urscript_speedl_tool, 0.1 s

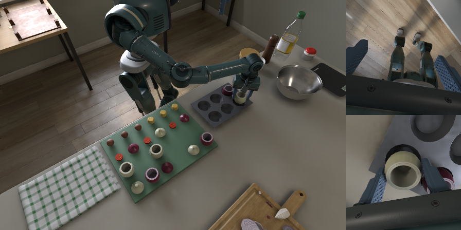R 328 779 685, 0 100 0, -99 0 17, 57. L 251 518 1042, 0 100 0, -39 0 -92, 110. Base. Camera 1748, 0 81 59, 100 0 0

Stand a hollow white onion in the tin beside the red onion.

speedl(in_tool([-0.002, -0.001, 0.054, 0.00, 0.00, 0.00]), a=5) # right
rq_move(132) # right
speedl(in_tool([0.000, 0.000, 0.000, 0.00, 0.00, 0.00]), a=5) # left
rq_move(0) # left
set_base([0.000, 0.000, 0.00])
